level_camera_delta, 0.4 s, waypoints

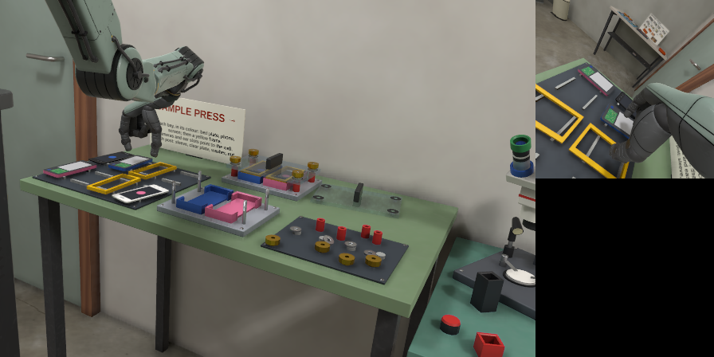R -307 365 1302, 1 100 2, -91 0 42, 41, tips 19 14 149, 20 97 150, 8 52 89, -14 48 79. Camera 431, 3 31 95, 100 -8 0

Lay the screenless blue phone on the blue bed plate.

R470512531498500502499t500500500i500499500m500500499r500500500
